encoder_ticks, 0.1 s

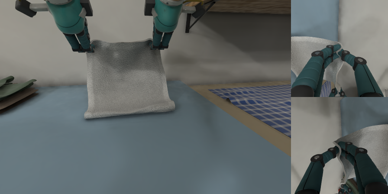R joints 90 54 -59 119 31 -89 -100, 610 -107 977, 82 -1 -57, -57 1 -82, 0, tips 0 -5 146, 12 4 147, -12 5 147. L joints 131 54 -109 119 41 -69 -68, 605 85 972, 82 -1 -57, 57 0 82, 0, tips 0 2 146, 12 -5 147, -12 -6 147. Torso joints 415. Base. Head -8 23. Camera 192 -14 981, 91 -14 -39, -15 -99 0
3078,2659,1379,3399,2395,1032,910,0,0,-5,146,12,4,147,-12,5,147,3536,2665,810,3398,2513,1266,1274,0,0,2,146,12,-5,147,-12,-6,147,415,0,0,2048,1951,2308

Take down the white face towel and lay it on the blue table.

3072,2653,1373,3370,2389,1057,902,0,0,24,127,12,-19,133,-12,-19,133,3523,2657,807,3367,2514,1293,1256,0,0,-27,125,12,20,133,-12,18,134,414,0,0,2048,1952,2308
